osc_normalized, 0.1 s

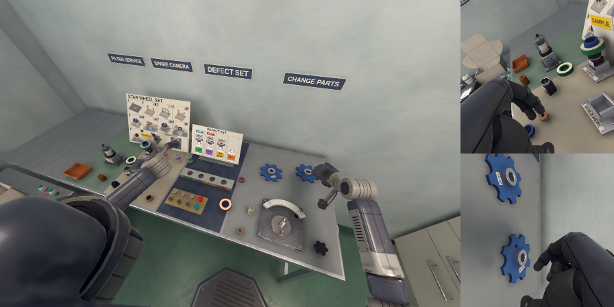R 602 -244 992, 42 -38 -82, 67 75 0, 24, tips 15 20 124, 16 73 126, 6 44 74, -10 40 66, -21 39 59. L 388 509 1000, 17 22 -96, 2 -98 -22, 39, tips 15 -20 124, 24 -74 125, 6 -74 125, -10 -40 66, -21 -39 60. Base. Camera 109 25 1575, 65 21 -73, 31 -95 0

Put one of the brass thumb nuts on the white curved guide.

[0.000, 0.000, 0.000, 0.000, 0.000, 0.000, 0.50, 0.000, 0.000, 0.000, 0.000, 0.000, 0.000, 0.000, 0.000, 0.000, 0.000, 0.000, 0.000, 0.000, 0.000, 0.000, -0.055, 0.170, -0.037, -0.083, 0.059, 0.080, 0.18, 0.000, 0.000, 0.000, 0.000, 0.000, 0.000, 0.000, 0.000, 0.000, 0.000, 0.000, 0.000, 0.000, 0.000, 0.000, 0.000, 0.000, 0.000]
